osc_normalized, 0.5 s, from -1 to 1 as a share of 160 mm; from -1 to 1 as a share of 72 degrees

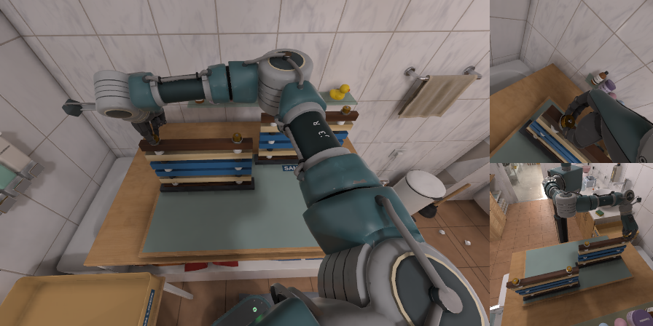R 634 -32 1145, 1 1 -100, 94 -35 0, 18, tips 14 30 124, 24 63 125, 6 63 125, -10 41 57, -22 41 51. Base. Head -32 50. Camera 120 -45 1528, 55 -34 -76, -53 -85 0

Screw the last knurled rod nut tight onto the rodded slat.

[-0.002, 0.004, 0.002, -0.003, 0.000, -0.505, 0.94, 0.005, 0.017, -0.006, -0.004, -0.010, -0.001, -0.003, -0.008, -0.002, 0.001, 0.008, -0.005, 0.000, 0.000, 0.000, 0.000, 0.000, 0.000, 0.000, 0.000]
